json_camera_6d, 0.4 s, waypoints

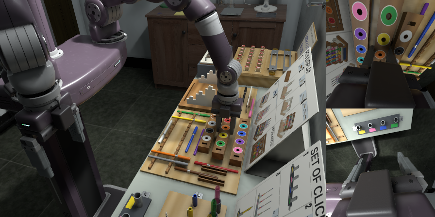R -205 90 546, 7 82 56, -35 55 -76, 94. L 221 71 947, 8 82 56, -93 -15 35, 36. Base. Camera 1459, -8 -82 -56
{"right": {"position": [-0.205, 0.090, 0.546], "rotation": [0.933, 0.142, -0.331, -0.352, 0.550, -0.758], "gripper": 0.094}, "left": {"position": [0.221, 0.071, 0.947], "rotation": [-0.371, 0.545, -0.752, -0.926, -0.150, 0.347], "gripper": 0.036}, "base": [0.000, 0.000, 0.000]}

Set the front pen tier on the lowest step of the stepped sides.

{"right": {"position": [-0.206, 0.090, 0.546], "rotation": [0.933, 0.140, -0.332, -0.352, 0.549, -0.758], "gripper": 0.094}, "left": {"position": [0.200, -0.022, 0.921], "rotation": [-0.370, 0.545, -0.752, -0.926, -0.153, 0.345], "gripper": 0.026}, "base": [0.000, 0.000, 0.000]}
